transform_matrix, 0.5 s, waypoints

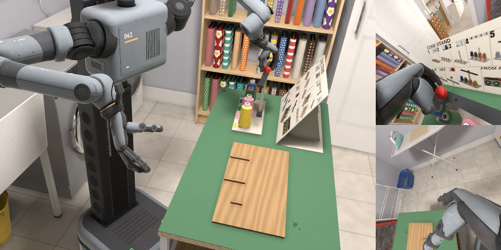R 456 -287 292, 63 62 -45, 26 -72 -64, 96, tips 17 -13 122, 29 106 123, 6 107 125, -18 107 121. L 364 508 255, 0 1 -100, -34 -94 -1, 36, tips 17 -20 123, 26 -73 125, 6 -73 124, -13 -41 60. Base. Camera 1055 -880 916, -53 66 -54, 76 65 4
right matrix: 0.729 0.256 0.635 0.456 -0.290 -0.725 0.625 -0.287 0.620 -0.640 -0.454 0.292; gripper: 0.096; thumb: 0.017 -0.013 0.122; index: 0.029 0.106 0.123; middle: 0.006 0.107 0.125; ring: -0.018 0.107 0.121
left matrix: 0.942 -0.337 0.003 0.364 -0.337 -0.942 0.012 0.508 -0.002 -0.012 -1.000 0.255; gripper: 0.036; thumb: 0.017 -0.020 0.123; index: 0.026 -0.073 0.125; middle: 0.006 -0.073 0.124; ring: -0.013 -0.041 0.060
base: 0.000 0.000 0.000

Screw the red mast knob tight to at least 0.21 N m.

right matrix: 0.730 0.255 0.634 0.457 -0.290 -0.725 0.625 -0.287 0.620 -0.640 -0.455 0.292; index: 0.029 0.106 0.124
left matrix: 0.901 0.434 0.004 0.364 0.434 -0.901 0.012 0.509 0.009 -0.009 -1.000 0.253; gripper: 0.038; thumb: 0.017 -0.019 0.123; middle: 0.006 -0.074 0.124; ring: -0.013 -0.040 0.067
